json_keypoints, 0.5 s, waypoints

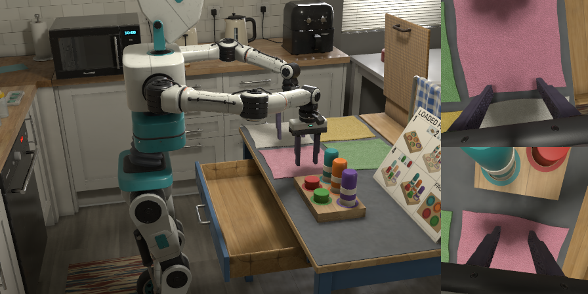R 567 -198 914, 0 0 -100, -100 -2 0, 56. L 568 6 932, -1 -16 -99, -100 -2 1, 88. Base. Camera 3 -1851 1776, 13 90 -42, 99 -16 -3
{"right": {"points": [566.7, -198.0, 1033.9, 604.9, -197.1, 914.0, 529.2, -198.6, 913.8]}, "left": {"points": [568.4, 25.3, 1050.7, 513.8, 4.8, 932.8, 621.8, 6.8, 931.8]}, "base": [0.0, 0.0, 0.000]}

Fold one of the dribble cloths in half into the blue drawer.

{"right": {"points": [565.1, -196.4, 1005.2, 603.4, -195.5, 885.4, 527.6, -197.1, 885.1]}, "left": {"points": [567.8, 12.1, 1005.5, 529.4, -0.6, 886.3, 605.4, 0.9, 885.9]}}
